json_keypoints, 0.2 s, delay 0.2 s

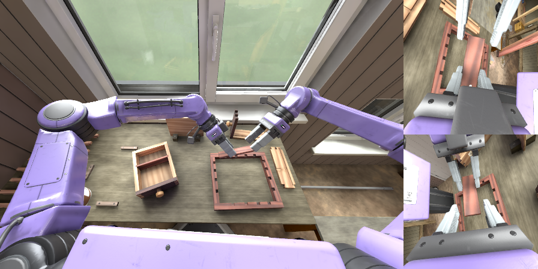R 415 -169 164, -41 63 -66, 86 3 -50, 58. L 398 -90 138, -35 -66 -67, -87 -4 50, 39. Base. Head 3 53. Camera 125 4 584, 61 3 -79, 6 -100 0
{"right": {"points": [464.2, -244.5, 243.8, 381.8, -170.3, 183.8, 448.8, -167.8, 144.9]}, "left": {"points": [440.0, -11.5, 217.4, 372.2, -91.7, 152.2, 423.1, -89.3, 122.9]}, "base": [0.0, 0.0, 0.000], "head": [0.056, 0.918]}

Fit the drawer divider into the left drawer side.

{"right": {"points": [459.1, -236.6, 235.0, 376.8, -162.2, 174.8, 444.0, -159.8, 136.1]}, "left": {"points": [439.9, -11.5, 217.5, 376.5, -91.5, 149.9, 418.7, -89.4, 125.5]}}
